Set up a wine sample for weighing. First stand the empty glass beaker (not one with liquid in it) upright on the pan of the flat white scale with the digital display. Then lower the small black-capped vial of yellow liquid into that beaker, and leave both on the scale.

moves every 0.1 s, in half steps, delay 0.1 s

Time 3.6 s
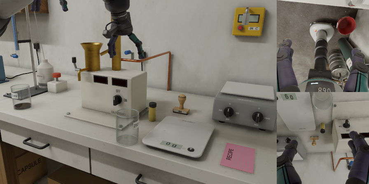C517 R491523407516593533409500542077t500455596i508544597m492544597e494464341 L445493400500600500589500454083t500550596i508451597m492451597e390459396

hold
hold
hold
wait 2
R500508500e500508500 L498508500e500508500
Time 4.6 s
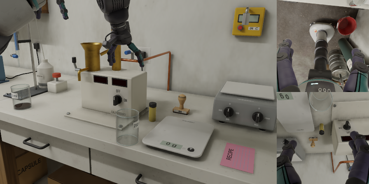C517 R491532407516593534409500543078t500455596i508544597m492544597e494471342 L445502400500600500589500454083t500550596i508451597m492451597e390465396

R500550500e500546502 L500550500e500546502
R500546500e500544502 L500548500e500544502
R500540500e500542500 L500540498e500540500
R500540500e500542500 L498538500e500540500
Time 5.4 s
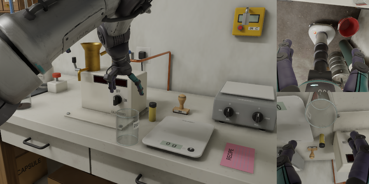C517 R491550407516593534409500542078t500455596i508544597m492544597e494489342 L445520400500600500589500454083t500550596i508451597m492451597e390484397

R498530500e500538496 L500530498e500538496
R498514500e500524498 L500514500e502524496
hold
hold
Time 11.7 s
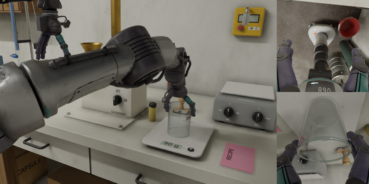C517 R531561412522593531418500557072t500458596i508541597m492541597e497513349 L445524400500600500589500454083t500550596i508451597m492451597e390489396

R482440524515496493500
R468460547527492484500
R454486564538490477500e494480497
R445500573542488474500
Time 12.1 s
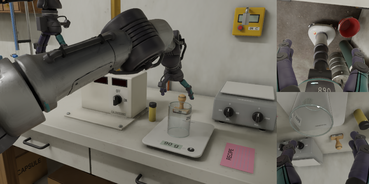C517 R526552419528585545416499554078t500455596i508544597m492544597e496507348 L445524400500600500589500454083t500550596i508451597m492451597e390489396

R445504575544488474500
R452516564538490477500
R459530555532492481500e458512542
R471544538521494488500
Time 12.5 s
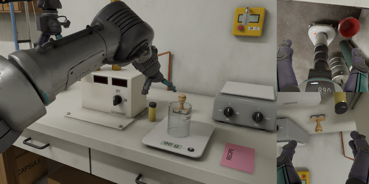C517 R515554434537563569412500547078t500455596i508544597m492544597e488507355 L445524400500600500589500454083t500550596i508451597m492451597e390489396

R484554517510496495500
R498544504
hold
hold
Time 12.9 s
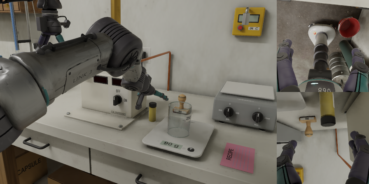C517 R512564438537556574411500545078t500455596i508544597m492544597e487513358 L445524400500600500589500454083t500550596i508451597m492451597e390489396

R500498498
hold
R498502502t500502500i500499500m500498500
R495516510t500506500i500495500m500495500
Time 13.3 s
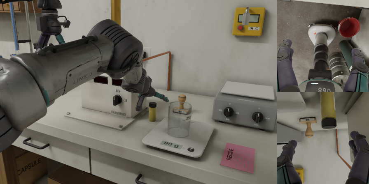C517 R512563438538556574411500545078t500455596i508544597m492544597e487513358 L445524400500600500589500454083t500550596i508451597m492451597e390489396

R493530515t500509500i500492500m500492500
R495532516t500511500i500490500m500490500
R499526514t500509500i500489500m500489500
R501524512i500489500m500489500
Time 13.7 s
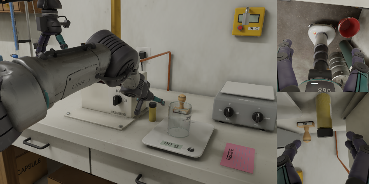C517 R511569441538556574411500545060t500465596i508536597m492535597e484520361 L445524400500600500589500454083t500550596i508451597m492451597e390489396

R501520510t500505500i500496500m500496500
R501512506t500505500i500496500m500496500
Rt500499500i500496499m500496499
Rt500515498i500484497m500484497
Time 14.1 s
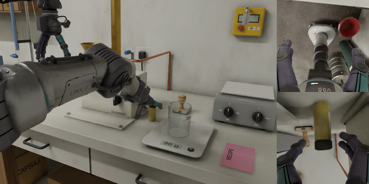C517 R512573443538556574411500545046t500471596i508528597m492527597e482525363 L445524400500600500589500454083t500550596i508451597m492451597e390489396

Rt500498500i500498500m500499500
Rt500501500
Rt500498500i500505501m500505501
Rt500500499i500501500m500501500
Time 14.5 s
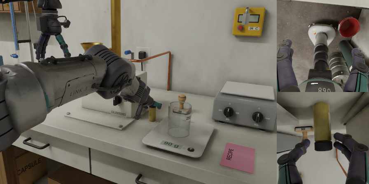C517 R512573443538556574411500545040t500473596i508524597m492524597e482525363 L445524400500600500589500454083t500550596i508451597m492451597e390489396

Rt500504500i500495500m500495500
Rt500505500
Ri500495500m500495500
Rt500505500i500495500m500495500
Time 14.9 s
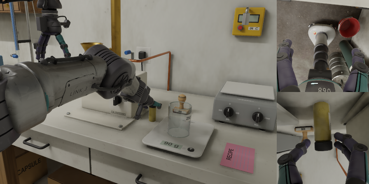C517 R512573443538556574411500545032t500477596i508520597m492520597e482524363 L445524400500600500589500454083t500550596i508451597m492451597e390489396

Rt500505500i500495500m500495500
Rt500505500i500495500m500495500
Rt500505500i500495500m500495500
Rt500501500i500495500m500499500
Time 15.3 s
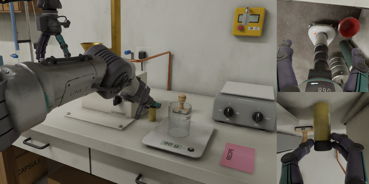C517 R512573443538556574411500545023t500482596i508516597m492516597e482524363 L445524400500600500589500454083t500550596i508451597m492451597e390489396

Rt500503499i500498499m500498499
Rt500508497i500495498m500494498
Rt500514495i500492497m500491497
Rt500514495i500490497m500490497
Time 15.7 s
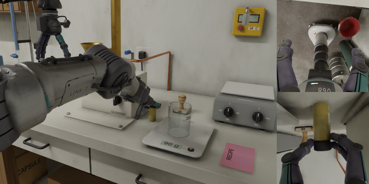C517 R512573443538556574411500545021t500483596i508515597m492516597e482524363 L445524400500600500589500454083t500550596i508451597m492451597e390489396

hold
Rt500512496m500489497
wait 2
R495484488500502500500
R488472473500506500500
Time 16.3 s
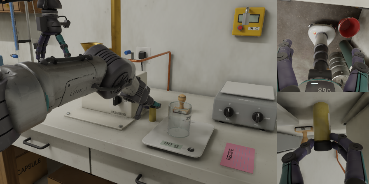C517 R511571441539556573411500546021t500483596i508514597m492515597e483522362 L445524400500600500589500454083t500550596i508451597m492451597e390489396

R476478452500510500500
R466490435500512500500
R460496428502512500500
R462502430500510500500
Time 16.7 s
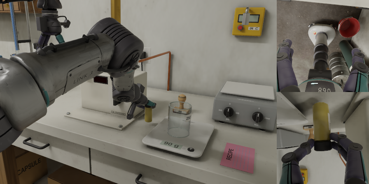C517 R505569429544556570415500553021t500483596i508514597m492515597e489510356 L445524400500600500589500454083t500550596i508451597m492451597e390489396

R472512451500506500500
R486520475500504500500
R495520492
R498514498
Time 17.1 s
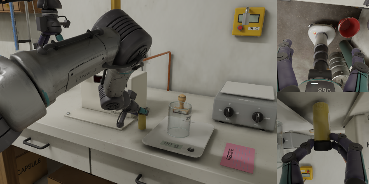C517 R501572423546556569417500556021t500483596i508514597m492515597e491510354 L445524400500600500589500454083t500550596i508451597m492451597e390489396

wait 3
Rt500506498i500495498m500495498
Rt500501500i500499500m500499500
Rt500499500i500501500m500501500
hold
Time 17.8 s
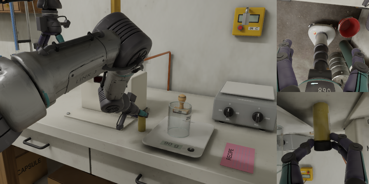C517 R501573423546556569417500556022t500482596i508515597m492516597e491510354 L445524400500600500589500454083t500550596i508451597m492451597e390489396

Rt500499500i500501500m500501500
Ri500501500m500501500
Rt500495500i500505500m500505500
Rt500494500i500507500m500506500
Rt500496500
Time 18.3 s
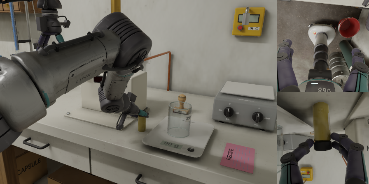C517 R501573423546556569417500556029t500479596i508518597m492519597e491510354 L445524400500600500589500454083t500550596i508451597m492451597e390489396

hold
hold
hold
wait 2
R500478500498500502500t500497500i500503500m500503500
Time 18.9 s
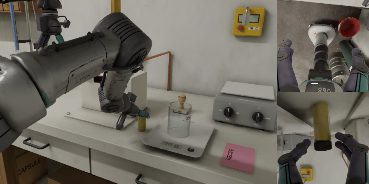C517 R501573423546556569417500556036t500476596i508523597m492523597e491510354 L445524400500600500589500454083t500550596i508451597m492451597e390489396

R500458500493500505500t500493500i500507500m500507500
R498460502483500515500t500490500i500510500m500510500
R496470504470498525500e478462498
R495478508465498529500e486480501
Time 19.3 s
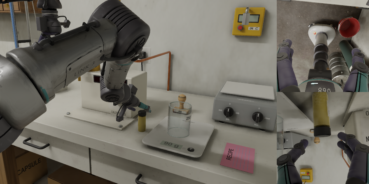C517 R501566423542565563417499556050t500469596i508530597m492530597e488502353 L445524400500600500589500454083t500550596i508451597m492451597e390489396

R493484507467498531500e502506502
R491490507471496528500
R494494503474496524500
R496496502483498515500
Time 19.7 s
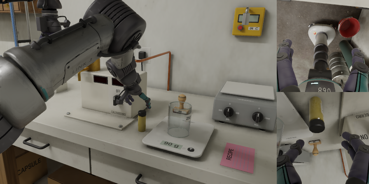C517 R500563424525585547417494555056t500466596i508533597m492533597e489505353 L445524400500600500589500454083t500550596i508451597m492451597e390489396

hold
hold
hold
Rt500508502i500497502m500497501
Rt500523504i500491504m500490504
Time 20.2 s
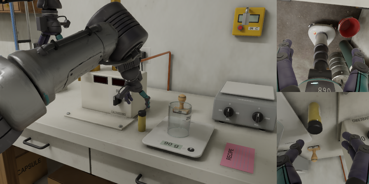C517 R499563425521588542416494555055t500467596i508533597m492533597e489506354 L445524400500600500589500454083t500550596i508451597m492451597e390489396

Rt500539501i500482506m500481506
Rt500548492i500475504m500477505
Rt500541487i500480502m500479502
Rt500528486m500487500
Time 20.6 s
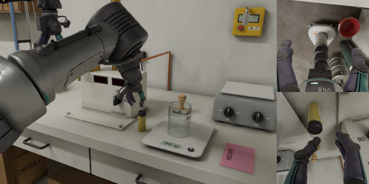C517 R499563424521588542416494555000t500506597i508517603m492517604e489506354 L445524400500600500589500454083t500550596i508451597m492451597e390489396

Rm500493499
Rt500512492i500494499
Rt500504498m500492499
Rt500490504
Rt500489503
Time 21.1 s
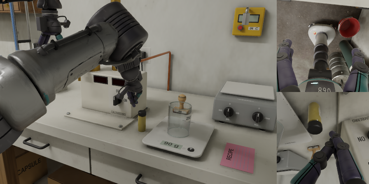C517 R499563424521588542416494555000t500513596i508514604m492514604e489506354 L445524400500600500589500454083t500550596i508451597m492451597e390489396

Rt500488503
Rt500485502
Rt500484501i500498500
Rt500482501
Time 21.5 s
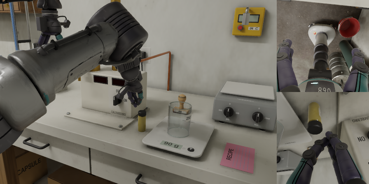C517 R499563424521588542416494555000t500497598i508509603m492508603e489506354 L445524400500600500589500454083t500550596i508451597m492451597e390489396

Rt500479501
Rt500476500
Rt500474497
hold
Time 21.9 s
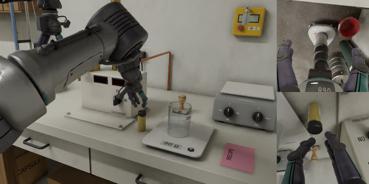C517 R499563424521588542416494555021t500476599i508508603m492507603e489506354 L445524400500600500589500454083t500550596i508451597m492451597e390489396

hold
R502518502
R506534503
R504534502
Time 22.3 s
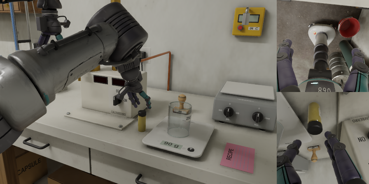C517 R500567425521588542416494555036t500461596i508508603m492507603e489508355 L445524400500600500589500454083t500550596i508451597m492451597e390489396

R502524500t500499500
R500512500
hold
Rt500499500
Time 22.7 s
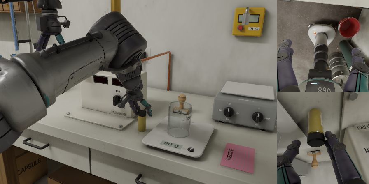C517 R500570425521588542416494555037t500460596i508508603m492507603e489510356 L445524400500600500589500454083t500550596i508451597m492451597e390489396

hold
Rt500508501
Rt500511501
Rt500511501
Rt500511500
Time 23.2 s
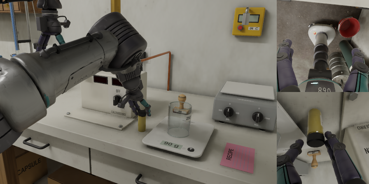C517 R500570425521588542416494555027t500470597i508508603m492507603e489510356 L445524400500600500589500454083t500550596i508451597m492451597e390489396

Rt500509499
Rt500508499
Rt500509499
Rt500510498
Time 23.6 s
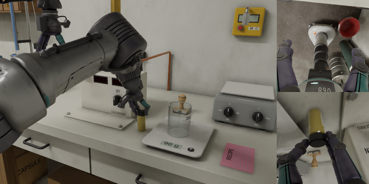C517 R500570425521588542416494555022t500476596i508510603m492508603e489510356 L445524400500600500589500454083t500550596i508451597m492451597e390489396

Rt500510498
Rt500509498i501497499m499497499
Rt500509498i501496499m499496499
Ri502495499m498495499
